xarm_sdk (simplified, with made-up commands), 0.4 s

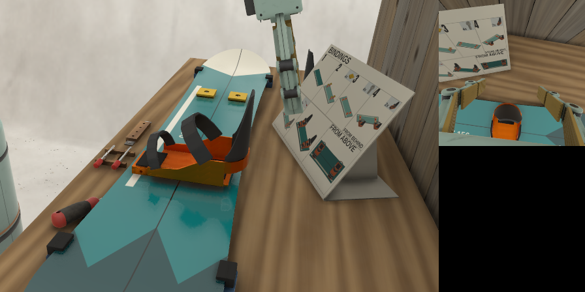R 19 -822 216, 0 -29 -96, -100 1 0, 147. Base. Camera -766 -765 483, 89 9 -46, 14 -99 7
arm.set_servo_cartesian([18.9, -821.7, 216.0, 180.0, -16.6, -90.8])
arm.set_gripper_position(708)
base.move(0.0, 0.0, 0.0)

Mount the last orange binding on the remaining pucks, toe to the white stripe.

arm.set_servo_cartesian([18.3, -821.4, 216.3, 180.0, -16.7, -91.0])
base.move(-2.0, -45.4, 0.1)
